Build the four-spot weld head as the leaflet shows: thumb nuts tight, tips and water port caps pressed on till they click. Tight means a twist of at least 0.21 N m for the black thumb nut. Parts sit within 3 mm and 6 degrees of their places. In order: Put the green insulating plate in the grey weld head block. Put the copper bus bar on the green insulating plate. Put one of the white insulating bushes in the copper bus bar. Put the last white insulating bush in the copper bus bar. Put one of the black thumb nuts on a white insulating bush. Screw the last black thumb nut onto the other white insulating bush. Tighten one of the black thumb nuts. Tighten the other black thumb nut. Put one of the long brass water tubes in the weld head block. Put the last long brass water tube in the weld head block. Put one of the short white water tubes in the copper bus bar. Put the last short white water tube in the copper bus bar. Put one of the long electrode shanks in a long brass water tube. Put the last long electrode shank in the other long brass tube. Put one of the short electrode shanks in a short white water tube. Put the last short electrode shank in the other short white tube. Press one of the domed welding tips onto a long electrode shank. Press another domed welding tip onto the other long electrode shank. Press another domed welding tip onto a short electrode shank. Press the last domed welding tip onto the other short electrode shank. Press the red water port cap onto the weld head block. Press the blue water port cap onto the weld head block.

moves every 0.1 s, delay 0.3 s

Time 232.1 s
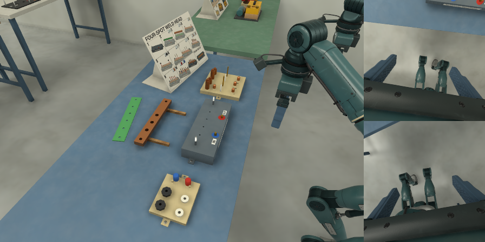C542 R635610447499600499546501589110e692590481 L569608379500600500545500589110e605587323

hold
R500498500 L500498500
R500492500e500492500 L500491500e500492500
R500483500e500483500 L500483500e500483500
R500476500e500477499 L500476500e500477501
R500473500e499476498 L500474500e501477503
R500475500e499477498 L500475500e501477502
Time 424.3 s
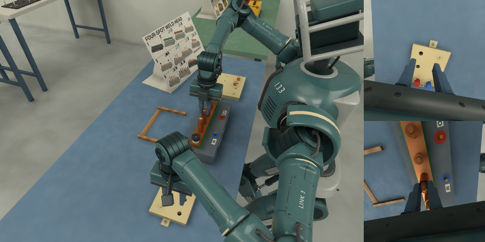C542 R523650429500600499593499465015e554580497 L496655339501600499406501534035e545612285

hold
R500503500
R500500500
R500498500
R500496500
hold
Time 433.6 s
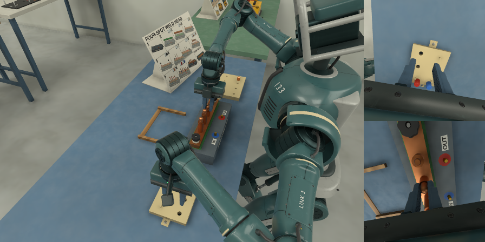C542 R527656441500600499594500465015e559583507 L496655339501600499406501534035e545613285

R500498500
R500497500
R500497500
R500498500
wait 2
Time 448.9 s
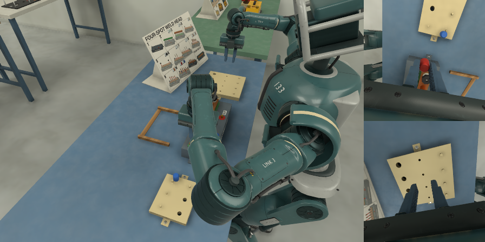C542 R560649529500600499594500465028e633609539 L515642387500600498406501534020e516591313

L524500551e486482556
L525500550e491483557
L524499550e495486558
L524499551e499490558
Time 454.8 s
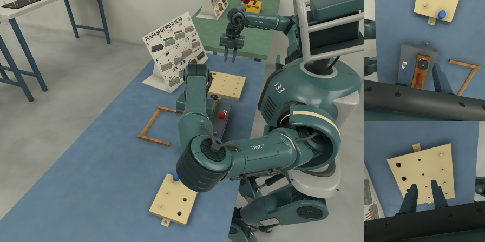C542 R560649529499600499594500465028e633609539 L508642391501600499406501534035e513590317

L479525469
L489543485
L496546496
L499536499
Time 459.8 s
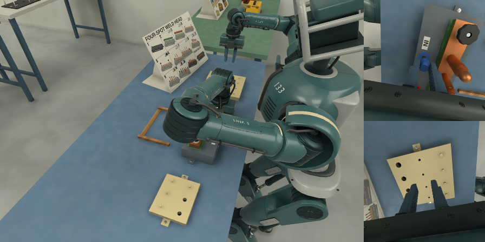C542 R560649529499600499594500465028e633609539 L533659417500600499406500534020e503588351

L500511500
L500511500e499502502
L500510500
L500509500
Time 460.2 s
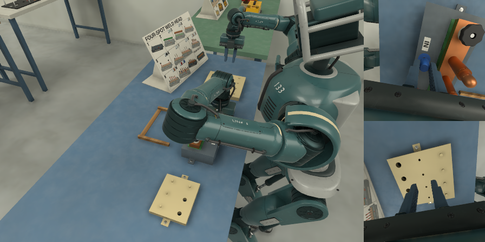C542 R560649529499600499594500465028e633609539 L533663417500600499406500534020e502590352

L500509500
L500508500
hold
hold
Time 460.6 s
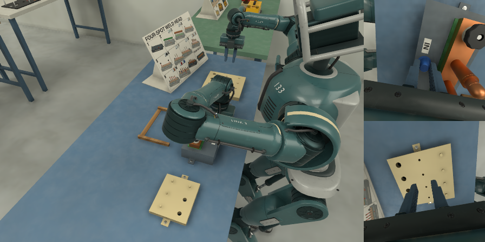C542 R560649529499600499594500465028e633609539 L533666417500600499406500534020e502590353

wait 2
L500503500
L500500500
L500499500
hold
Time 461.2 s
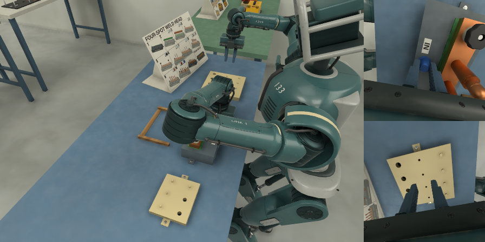C542 R560649529499600499594500465028e633609539 L533666418500600499406500534020e502591353

L500498500
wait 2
L500499500
L500500500500500500515
L500500500500500500513
hold
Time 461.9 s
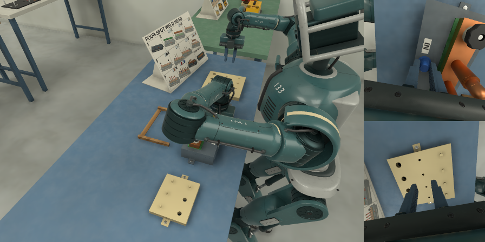C542 R560649529499600499594500465028e633609539 L533666418500600499406500534020e502591353

hold
L500498500
L500488500
L500475499
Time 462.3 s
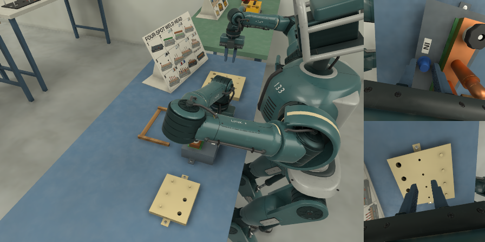C542 R560649529499600499594500465028e633609539 L533666418500600499406500534033e502591353

L498464495
L496458488
L492462476e511485465
L488470464e513493453
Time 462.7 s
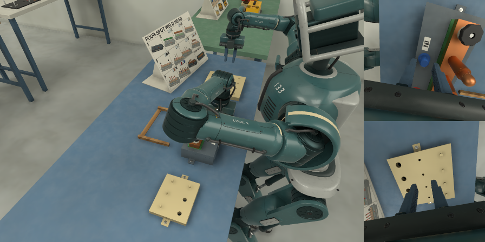C542 R560649529499600499594500465028e633609539 L533657417500600499406500534033e504587350

L485477458e515501448
L485480456e518506448
L485481456
L485482457
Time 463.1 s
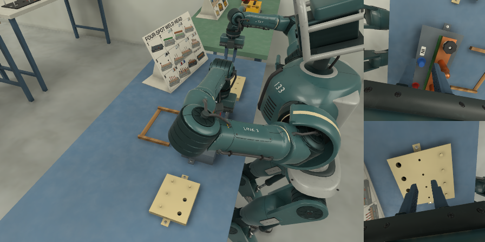C542 R560649529499600499594500465028e633609539 L528643404500600500406500534033e509583332

L487485464
L491489473
L495494486
hold
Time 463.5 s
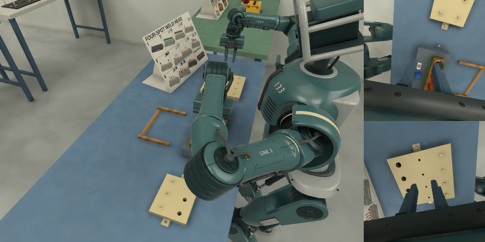C542 R560649529499600499594500465028e633609539 L523636387500600500406500534033e517588312

L499500500499500500500
hold
L499501498500500500540
L493505491500500500540
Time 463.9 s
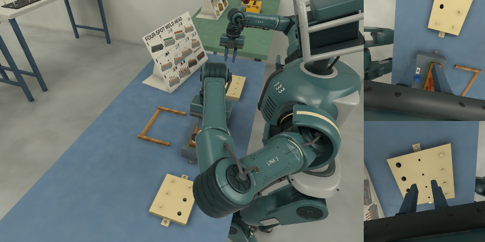C542 R560649529499600499594500465028e633609539 L521634383500600499406501534033e519589309

L485509482500500500540
L477512473500500500536
L472514466
L469517463e522520475
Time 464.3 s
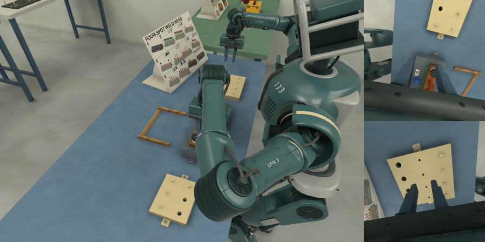C542 R560649529499600499594500465028e633609539 L518636380500600499406501534053e521592306

L469517463
L469516464
L469517463
L469517463499500501500
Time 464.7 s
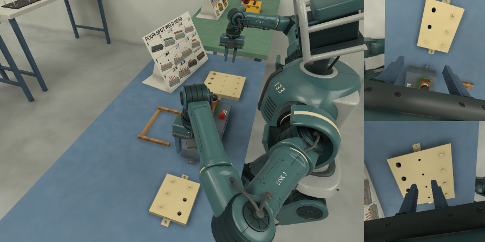C542 R560649529499600499594500465028e633609539 L506643365501600500406501534080e529601296

L470516465
L475513471
L482509479
L490505488
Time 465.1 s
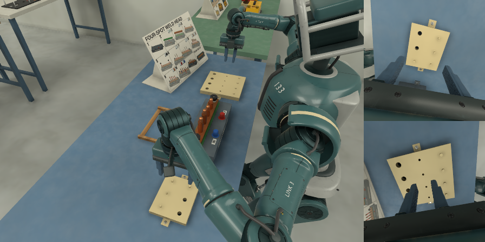C542 R560649529499600499594500465028e633609539 L494650350501600499406501534080e536607290

hold
hold
hold
hold
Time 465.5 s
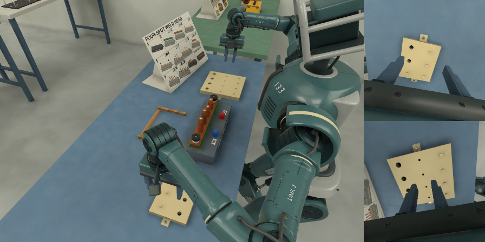C542 R560649529499600499594500465028e633609539 L489652344501600499406501534080e537609289

hold
hold
hold
hold
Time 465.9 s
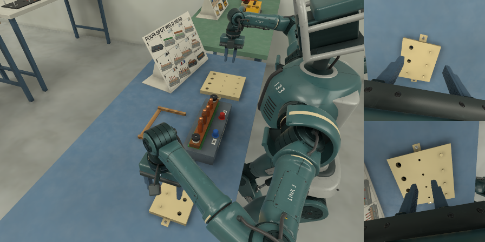C542 R560649529499600499594500465028e633609539 L489652344500600499406501534080e537609289

hold
hold
hold
hold
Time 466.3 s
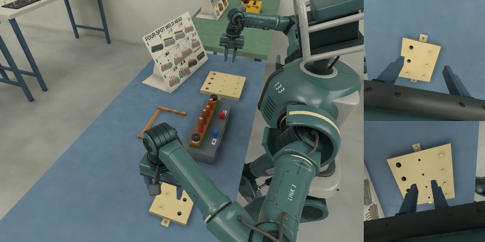C542 R560649529499600499594500465028e633609539 L489652344500600499406501534080e537609289

hold
hold
hold
hold
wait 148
done
